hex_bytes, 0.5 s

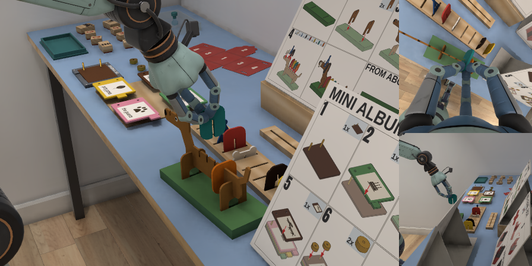R -16 445 926, 40 88 27, 54 1 -84, 0, tips 0 -9 146, 5 5 145, -6 5 144. Base. Camera 1429, -3 46 89, 100 5 0

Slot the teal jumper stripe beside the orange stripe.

70889493481C7F97E5DF2800800800800800800800800800800800800
